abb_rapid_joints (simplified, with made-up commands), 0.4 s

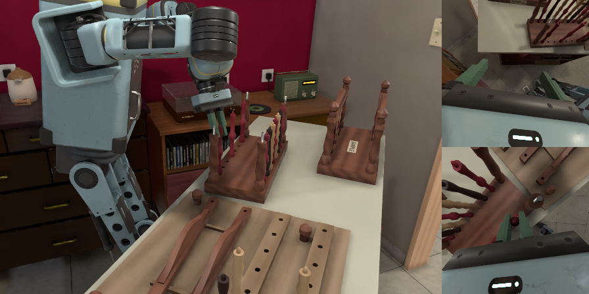R joints 109 30 -116 131 -107 92 -22, 337 -187 170, 23 -36 -90, -84 -55 1, 16. L joints 127 103 -110 136 96 -60 -7, 338 351 296, 49 -42 -76, -64 -77 0, 110. Torso joints 513. Base. Camera 265 -1178 585, 7 90 -42, 100 -7 2
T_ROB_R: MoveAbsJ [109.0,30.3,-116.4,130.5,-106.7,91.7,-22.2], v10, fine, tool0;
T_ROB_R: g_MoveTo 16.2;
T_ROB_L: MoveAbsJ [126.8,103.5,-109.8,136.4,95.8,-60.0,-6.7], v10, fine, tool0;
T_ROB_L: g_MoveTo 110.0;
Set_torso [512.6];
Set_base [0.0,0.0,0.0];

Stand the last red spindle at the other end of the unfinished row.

T_ROB_R: MoveAbsJ [108.5,30.4,-117.6,130.1,-108.1,90.5,-22.1], v30, fine, tool0;
T_ROB_R: g_MoveTo 0.0;
T_ROB_L: MoveAbsJ [127.0,103.5,-109.4,136.5,95.9,-60.1,-6.6], v10, fine, tool0;
Set_torso [511.4];
Set_base [-0.1,0.0,0.0];
